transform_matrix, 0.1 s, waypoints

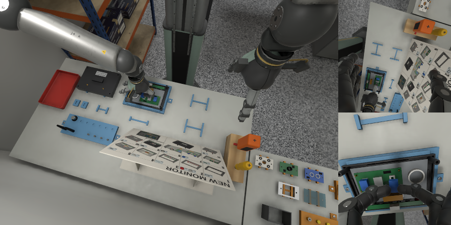R 329 -100 57, 0 0 -100, -5 -100 0, 10, tips 0 -15 129, 23 104 128, 0 12 130, -23 104 128. L 382 262 371, -1 1 -100, 98 19 -1, 126, tips 0 76 145, 23 -74 147, 0 -74 147, -23 -74 147. Base. Camera 642 134 789, -33 -11 -94, -27 96 -2
right matrix: 0.999 -0.049 0.002 0.329 -0.049 -0.999 -0.003 -0.100 0.002 0.003 -1.000 0.057; gripper: 0.010; thumb: 0.000 -0.015 0.129; index: 0.023 0.104 0.128; middle: 0.000 0.012 0.130; ring: -0.023 0.104 0.128
left matrix: -0.188 0.982 -0.011 0.382 0.982 0.188 0.007 0.262 0.009 -0.009 -1.000 0.371; gripper: 0.126; thumb: 0.000 0.076 0.145; index: 0.023 -0.074 0.147; middle: 0.000 -0.074 0.147; ring: -0.023 -0.074 0.147
base: 0.000 0.000 0.000

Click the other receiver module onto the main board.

right matrix: 1.000 -0.011 0.002 0.328 -0.011 -1.000 0.002 -0.096 0.002 -0.002 -1.000 0.050; gripper: 0.000; thumb: 0.000 -0.010 0.127; middle: 0.000 0.005 0.127
left matrix: -0.188 0.982 -0.010 0.382 0.982 0.188 0.008 0.261 0.010 -0.008 -1.000 0.371
